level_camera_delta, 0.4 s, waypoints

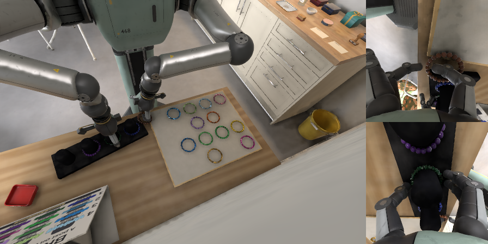R -238 674 306, -2 100 1, -53 -2 85, 72, tips 0 -46 145, 23 41 146, 0 45 147, -23 80 145. L -135 699 441, -26 97 -1, 43 11 -90, 17, tips 0 18 129, 23 -102 130, 0 -16 130, -23 -100 131. Base. Camera 713, 8 86 50, 100 -9 0

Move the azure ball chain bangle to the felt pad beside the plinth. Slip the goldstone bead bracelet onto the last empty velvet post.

R500500500500500500506t500497500i500506500m500503500r500520487 L502490501500501499499t500500500i500499499m500500500r500498498 B500500500
